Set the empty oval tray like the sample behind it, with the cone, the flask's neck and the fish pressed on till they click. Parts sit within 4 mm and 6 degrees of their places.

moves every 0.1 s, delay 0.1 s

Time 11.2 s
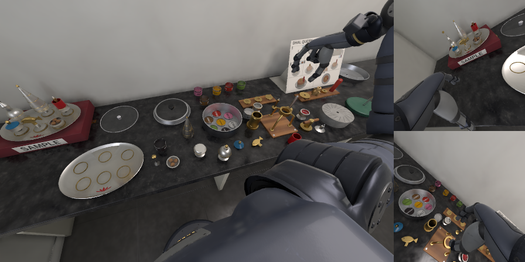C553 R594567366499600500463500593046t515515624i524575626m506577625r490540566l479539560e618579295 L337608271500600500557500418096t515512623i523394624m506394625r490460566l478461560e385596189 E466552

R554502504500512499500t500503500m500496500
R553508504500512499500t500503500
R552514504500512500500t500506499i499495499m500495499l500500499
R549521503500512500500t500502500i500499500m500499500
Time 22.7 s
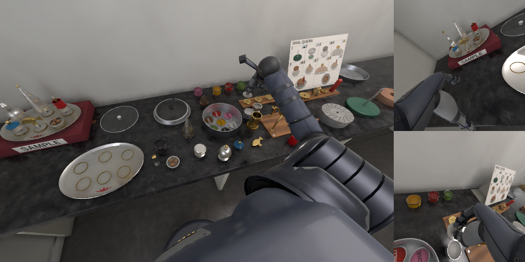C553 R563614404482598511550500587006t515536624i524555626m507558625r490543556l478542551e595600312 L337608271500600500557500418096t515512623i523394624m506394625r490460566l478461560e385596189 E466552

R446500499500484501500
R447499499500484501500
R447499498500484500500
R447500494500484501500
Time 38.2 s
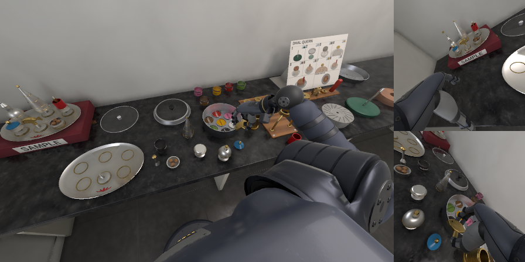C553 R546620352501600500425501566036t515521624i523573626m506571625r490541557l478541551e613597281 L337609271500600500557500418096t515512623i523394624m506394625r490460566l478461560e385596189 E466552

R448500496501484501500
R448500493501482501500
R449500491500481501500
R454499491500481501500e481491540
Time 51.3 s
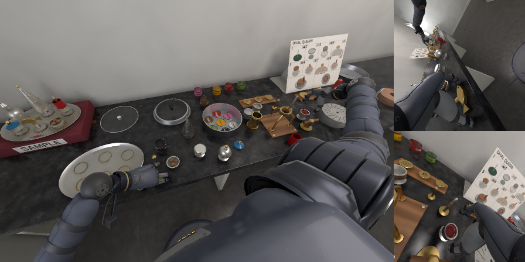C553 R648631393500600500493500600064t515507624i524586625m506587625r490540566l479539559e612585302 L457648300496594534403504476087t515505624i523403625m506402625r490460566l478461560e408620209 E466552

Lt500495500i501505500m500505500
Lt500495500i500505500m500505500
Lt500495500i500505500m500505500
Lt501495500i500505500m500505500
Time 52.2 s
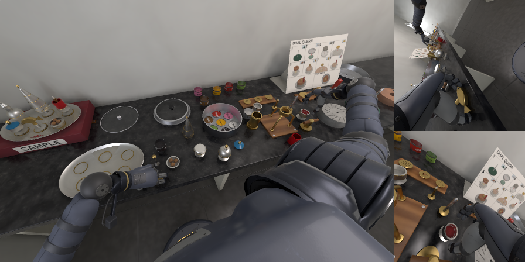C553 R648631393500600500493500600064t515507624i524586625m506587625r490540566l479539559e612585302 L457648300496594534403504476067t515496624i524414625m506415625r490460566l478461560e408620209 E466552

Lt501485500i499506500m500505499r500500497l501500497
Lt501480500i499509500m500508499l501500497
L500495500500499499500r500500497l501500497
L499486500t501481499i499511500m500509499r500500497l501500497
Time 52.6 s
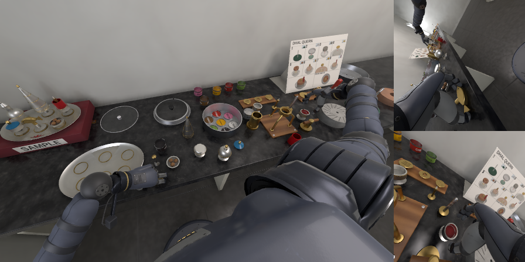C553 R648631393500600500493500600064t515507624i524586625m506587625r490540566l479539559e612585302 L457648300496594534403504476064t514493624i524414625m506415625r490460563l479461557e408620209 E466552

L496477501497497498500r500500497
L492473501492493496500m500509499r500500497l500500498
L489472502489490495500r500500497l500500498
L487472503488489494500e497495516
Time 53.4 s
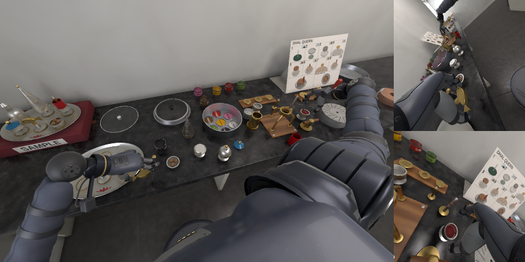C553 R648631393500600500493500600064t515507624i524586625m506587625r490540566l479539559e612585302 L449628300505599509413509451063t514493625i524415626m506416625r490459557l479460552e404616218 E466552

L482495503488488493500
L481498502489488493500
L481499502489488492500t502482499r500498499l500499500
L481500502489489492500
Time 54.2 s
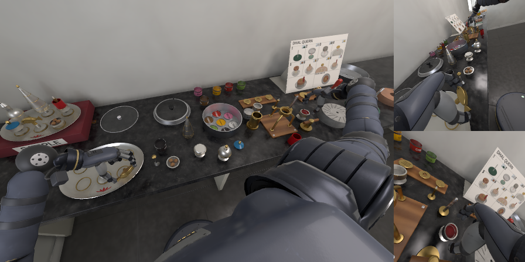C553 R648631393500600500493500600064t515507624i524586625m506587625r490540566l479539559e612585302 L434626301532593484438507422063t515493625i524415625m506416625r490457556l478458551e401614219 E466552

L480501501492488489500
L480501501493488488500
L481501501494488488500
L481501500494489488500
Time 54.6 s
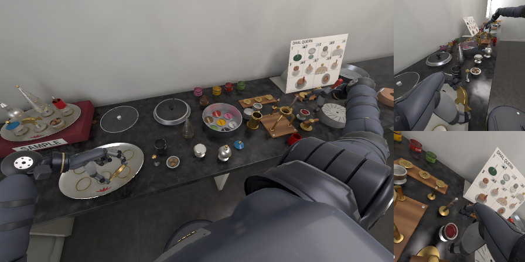C553 R648631393500600500493500600064t515507624i524586625m506587625r490540566l479539559e612585302 L427626301550584481455507411063t515493625i524415625m506416625r490457556l478458551e400614217 E466552

L480501500494489488500
L480502500494488488500
L481502500495488487500
L481501500496488487500
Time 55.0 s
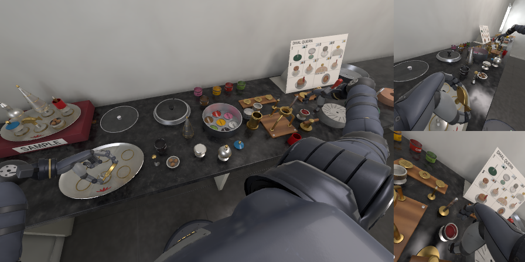C553 R648631393500600500493500600064t515507624i524586625m506587625r490540566l479539559e612585302 L419626301568572485472506404063t515493625i524415625m506416625r490457556l478458551e400614214 E466552

L481502499497488487500
L481502499497489487500t500482498
L482502499497489487500
L482502500497488487500
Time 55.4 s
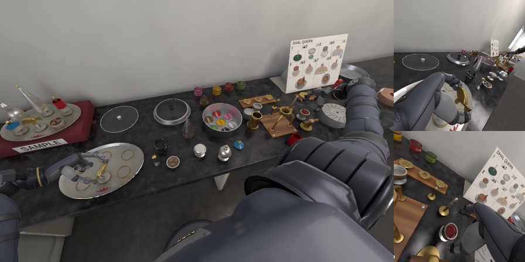C553 R648631393500600500493500600064t515507624i524586625m506587625r490540566l479539559e612585302 L411626302583556495490505401063t515493624i524415625m506416625r490457556l478458551e402616211 E466552

L482504499498488487500
L484507499498489488500
L488509499498491489500
L492509500499494492500
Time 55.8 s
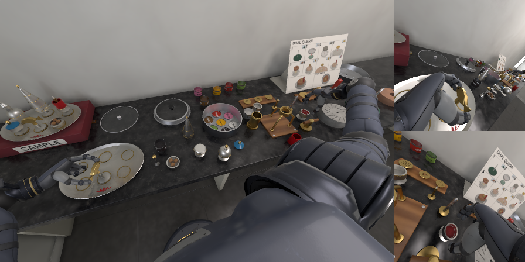C553 R648631393500600500493500600064t515507624i524586625m506587625r490540566l479539559e612585302 L404629302592538509509501400063t514493624i524415625m506416625r490457556l478458551e405618208 E466552

L495507500500496496500
L498504500
hold
Lt502481499
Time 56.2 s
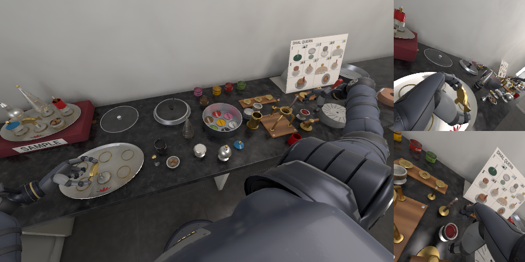C553 R648631393500600500493500600064t515507624i524586625m506587625r490540566l479539559e612585302 L403630302593534513513501401063t514493624i524415625m506416625r490457556l478458551e406619207 E466552

hold
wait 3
L500501499500500498500
L499502499501500496500
L499503500502500494500
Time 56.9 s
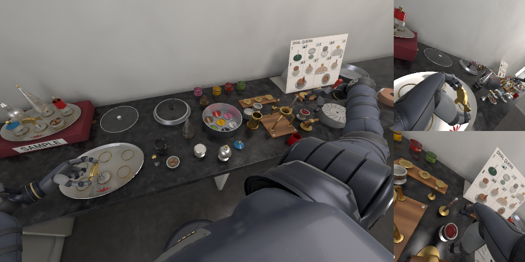C553 R648631393500600500493500600064t515507624i524586625m506587625r490540566l479539559e612585302 L403631302594532513513501401063t514493624i524415625m506416625r490457556l478458551e406619208 E466552

L500503500502500495500
L500504500501500497500
L500506500500500498500
L500508500
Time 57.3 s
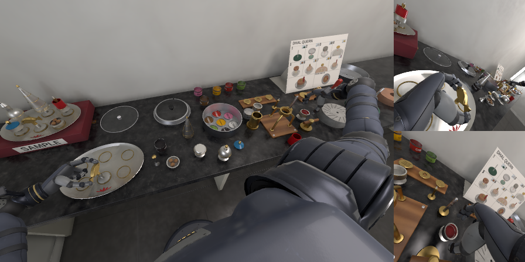C553 R648631393500600500493500600064t515507624i524586625m506587625r490540566l479539559e612585302 L403633302596526513513502401063t514493624i524415625m506416625r490457556l478458551e407620209 E466552

L500509500
L500507499
L500503500
hold
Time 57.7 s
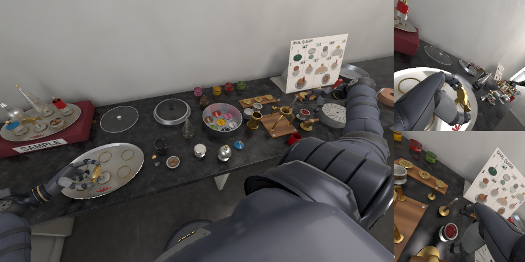C553 R648631393500600500493500600064t515507624i524586625m506587625r490540566l479539559e612585302 L403635302596526513513502401063t514493624i524415625m506416625r490457556l478458551e408620210 E466552

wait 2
Lt501491500i499505500m501504500
Lt500499500i500500501m500501500
Lt500501500i500498500m500499500
Lt500502500i500498500m500497500
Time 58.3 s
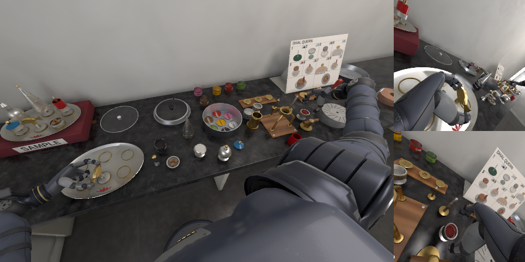C553 R648631393500600500493500600064t515507624i524586625m506587625r490540566l479539559e612585302 L403635302596526513513502401065t514494624i525414626m506416625r490457556l478458551e408620210 E466552

Lt500503500i500496500m500496500
Lt500507500i499492500m500491500r500501502l500501501
Lt501512500i499488500m501486500r500500504l500500503
Lt501509500m501489500r500501504l500501504
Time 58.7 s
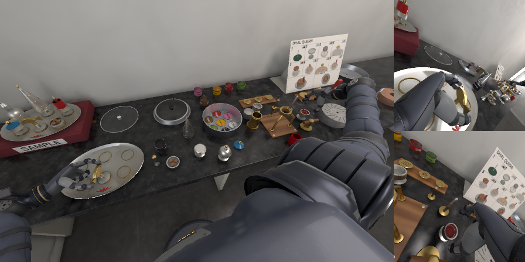C553 R648631393500600500493500600064t515507624i524586625m506587625r490540566l479539559e612585302 L403635302596526513513502401079t514501624i524407626m506408626r490458557l478459552e408620210 E466552

Lt501504500r500503504
Lr500502504l501502505
L493497499t500499500r500502504l501502503
L481492497r500500502l501501503
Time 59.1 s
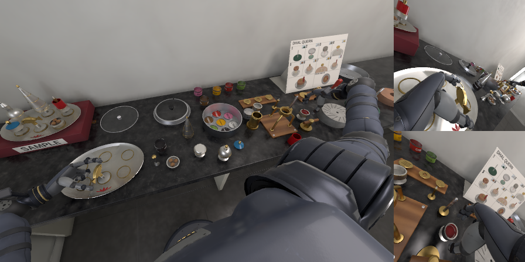C553 R648631393500600500493500600064t515507624i524586625m506587625r490540566l479539559e612585302 L403635302596526513513502401093t515507624i524400626m506400626r490460562l478460556e408620210 E466552

L479490497501502501500r500500502
L488493499502504503500
L498495501503507506500l500500501
L502495502503510509500r500500501
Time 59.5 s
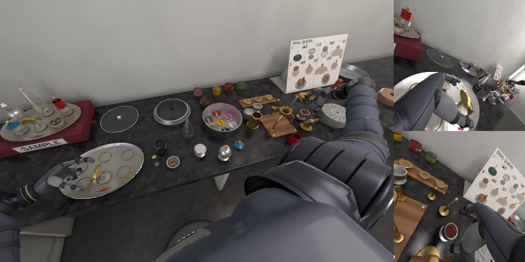C553 R648631393500600500493500600064t515507624i524586625m506587625r490540566l479539559e613585302 L396632301596527511510504401092t515507624i524400626m506399626r490460565l479461559e404617213 E466552

L503494502504512510500
L502494502504513511500
L502494502505514512500
L502494502505514512500
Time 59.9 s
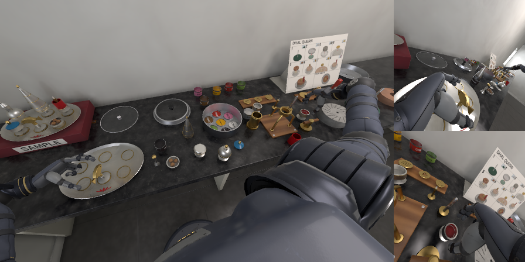C553 R648631393500600500493500600064t515507624i524586625m506587625r490540566l479539559e612585302 L397630301591541497492509401092t515507624i524400626m506399626r490460566l479461560e399613218 E466552

L502493502505513511500
L503494501504513511500
L503494501504513511500
L503494502505514512500
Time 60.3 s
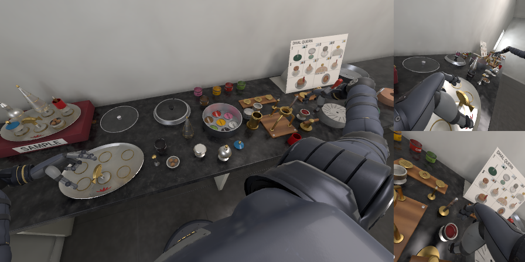C553 R648631393500600500493500600064t515507624i524586625m506587625r490540566l479539559e612585302 L397628301581556483471513405092t515507624i524400626m506399626r490460566l479461560e396607225 E466552

L503493502505514512500
L503493501505513511500
L503494501505513511500
L503494501505514511500
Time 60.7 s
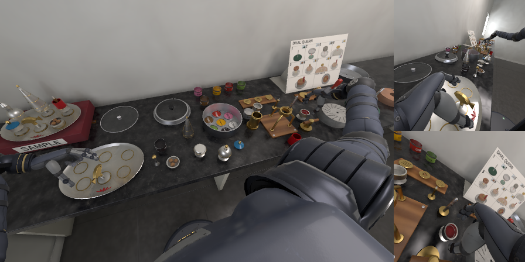C553 R648631393500600500493500600064t515507624i524586625m506587625r490540566l479539559e612585302 L398626301565571472450512414092t515507624i524400626m506399626r490460566l479461560e394603230 E466552

L503494501505513511500e492487506
L504495500505513511500e490486502
L504496500506513510500e490487501
L504496500508514509500e493490501
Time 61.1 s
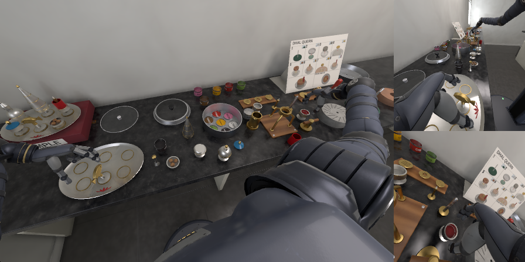C553 R648631393500600500493500600064t515507624i524586625m506587625r490540566l479539559e612585302 L399625302546582467432508427092t515507624i524400626m506399626r490460566l479461560e391598232 E466552

L505497500509514508500e496494501
L506498500510514506500
L506499500510513506500
L505499500511513506500e495495497
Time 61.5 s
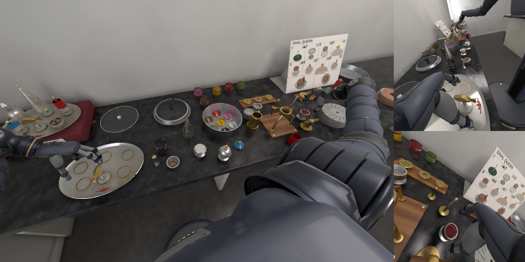C553 R648631393500600500493500600064t515507624i524586625m506587625r490540566l479539559e612585302 L401624302527592471416508446092t515507624i524400626m506399626r490460566l479461560e389595232 E466552

L505500500511513506500e493493496
L505499500510514505500
L506499499510514505500
L506499500511513506500
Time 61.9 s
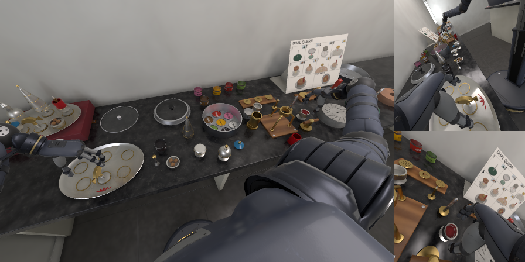C553 R648631393500600500493500600064t515507624i524586625m506587625r490540566l479539559e612585302 L402624303515597481407507463092t515507624i524400626m506399626r490460566l479461560e388593232 E466552

L505500499510513506500
L505500499509513505500
L504500499508510504500
L502500500506507503500
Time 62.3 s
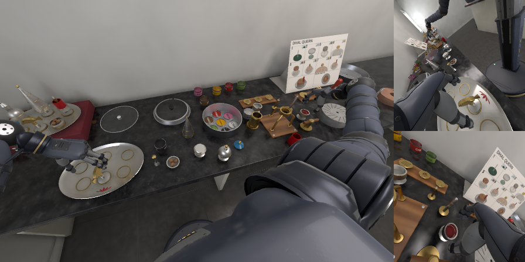C553 R648631393500600500493500600064t515507624i524586625m506587625r490540566l479539559e612585302 L404623303503600495401502485092t515507624i524400626m506399626r490460566l479461560e387594230 E466552

L501500500503504501500
L501500500501502500500
hold
hold
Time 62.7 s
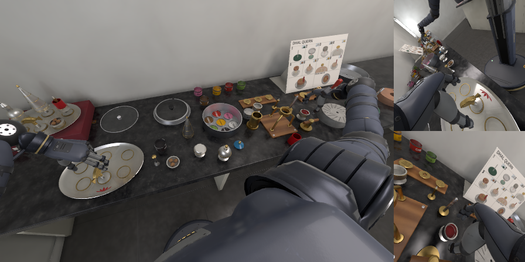C553 R648631393500600500493500600064t515507624i524586625m506587625r490540566l479539559e612585302 L405624303501600500400501490092t515507624i524400626m506399626r490460566l479461560e387594230 E466552

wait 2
L499506500501501501500t500491500i500507500m500508500
L498513501501502501500t500487500i500511500m500511500
L498518501t500488500i500509499m500511500
L499519501t500488500i500509499m500512500
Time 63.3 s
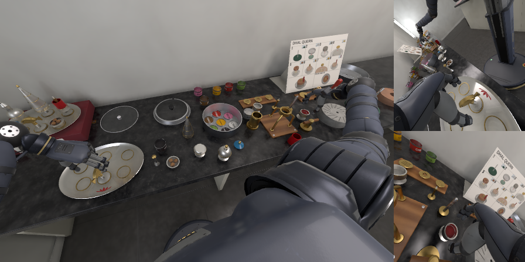C553 R648631393500600500493500600064t515507624i524586625m506587625r490540566l479539559e612585302 L404627303500600500400500492073t515496624i524409626m506408626r490460566l479461560e388595230 E466552

L500517500t500487500i500511500m500512500
L501512500t500488500i500512500m500512500
Lt500490500i500512500m500511500
L500501500t500499500i500501500m500502500
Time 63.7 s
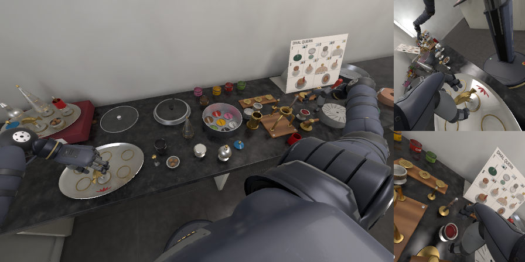C553 R648631393500600500493500600064t515507624i524586625m506587625r490540566l479539559e612585302 L404633304500600500400500492047t515483624i524420626m506421626r490460566l479461560e389597229 E466552

Lt500493499i500503500m500504499r500499498l500500498
Lt500501500i500501500m500501500r500499500l501500500
Lt500495499i500505499m500505499r500500499l500500499
Lt500498500i500504500m500503500r500500501l500500501
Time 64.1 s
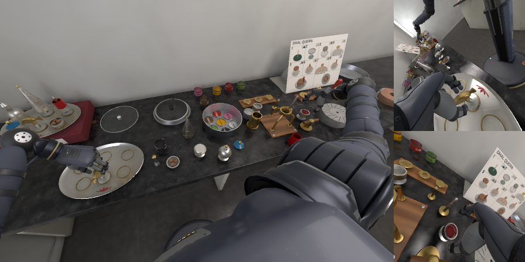C553 R648631393500600500493500600064t515507624i524586625m506587625r490540566l479539559e612585302 L404634304500600500400500492036t515477624i524426625m506427625r490460565l479461559e389597229 E466552

Lt500496500i500504500m500505500
Li500504500m500504500
Lt500497500i500505500m500505500
Lt500497500i500504500m500505500
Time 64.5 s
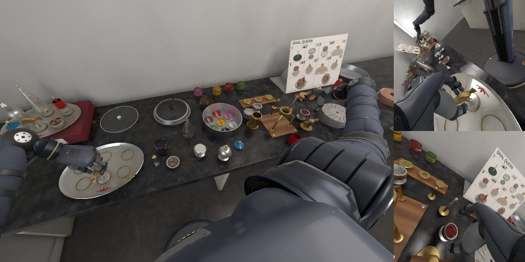C553 R648631393500600500493500600064t515507624i524586625m506587625r490540566l479539559e612585302 L404634304500600500400500492028t515474624i524431625m506433625r490460566l479461560e389597229 E466552

Lt500497500i500504500m500504500
Lt500497500i500504500m500505500
Lt500496500i500504500m500505500
Li500504500m500505500
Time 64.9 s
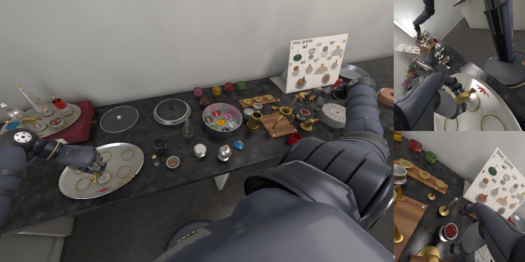C553 R648631393500600500493500600064t515507624i524586625m506587625r490540566l479539559e612585302 L404634304500600500400500492019t515471624i524436625m506438625r490460566l479461560e389597229 E466552

Lt500496500i500505500m500505500
Lt499496500i500505500m500502500
Lt499501500i500505500m500499500
Lt501483494i498508497m499509496r500500499l500500499
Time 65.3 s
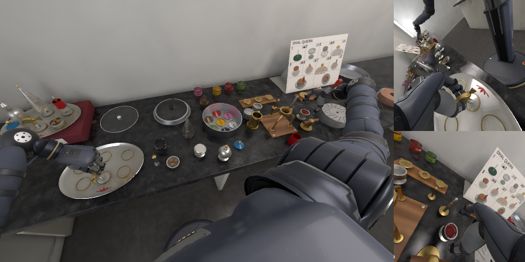C553 R648631393500600500493500600064t515507624i524586625m506587625r490540566l479539559e612585302 L404633304500600500400500492012t515468625i524441626m506442626r490460566l479461560e389597229 E466552

Lt504465484i497515493m499518491r500500497l501500497
L499501499t507454473i496521489m498524486
L500505499i496521489m497523486r500500497l501499497
L500509499500500501500t507455473i496522489m495524486r500500497l501500497
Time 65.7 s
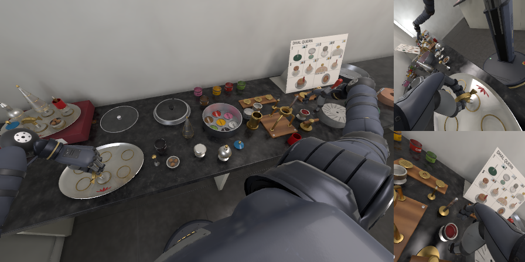C553 R648631393500600500493500600064t515507624i524586625m506587625r490540566l479539559e612585302 L404634304500600500400500492008t515466624i523443625m509444625r490460563l479461557e389597229 E466552

L500513500l500500498
L499517500499500502500r500500497l500500498
L499521499
L499524499m498523486r500499497l500499498
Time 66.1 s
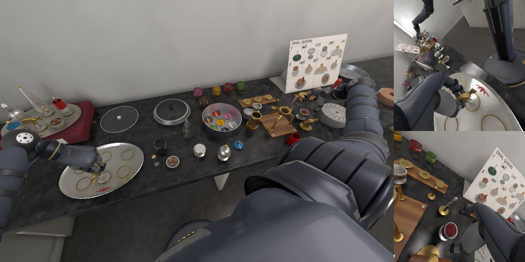C552 R648631394500600500493499600064t515507624i524586625m506587625r490540566l479539559e611585303 L404635305498600502400498492007t515466624i524444625m507444625r491460560l479461554e388597230 E466552

L498524499
L498523499
L498517499m498522488r499499499l500499499
L497510499498500499500
